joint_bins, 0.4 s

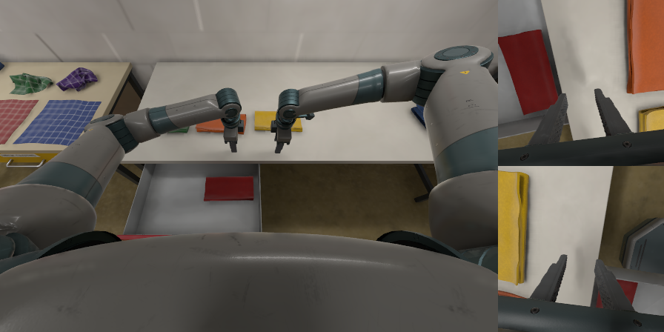R joints 85 29 -114 106 70 -65 -5, 566 -128 903, 10 0 -99, -99 3 -10, 50. L joints 59 23 -79 102 56 -92 -18, 571 65 902, 10 0 -100, 99 -3 10, 49. Torso joints 842. Base. Head 0 62. Camera 121 0 1548, 47 0 -88, 0 -100 0

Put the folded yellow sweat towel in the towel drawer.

129 134 132 83 158 135 72 99 141 93 131 60 138 138 96 97 127 128 128 128 128 128
